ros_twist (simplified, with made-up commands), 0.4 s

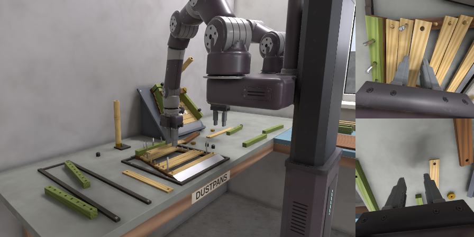R 388 -324 87, -1 1 -100, 100 7 -1, 39. L 401 49 65, 0 1 -100, -100 0 0, 26. Base. Camera -307 820 388, 64 -74 -20, -75 -66 0

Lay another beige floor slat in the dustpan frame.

right_twist: {linear: {x: 0.013, y: -0.240, z: -0.007}, angular: {x: 0.00, y: -0.01, z: 0.03}}
right_gripper: {position: 0.039}
left_twist: {linear: {x: 0.002, y: -0.011, z: -0.022}, angular: {x: 0.02, y: 0.01, z: 0.02}}
left_gripper: {position: 0.000}
cmd_vel: {linear: {x: 0.000, y: 0.000}, angular: {z: 0.000}}
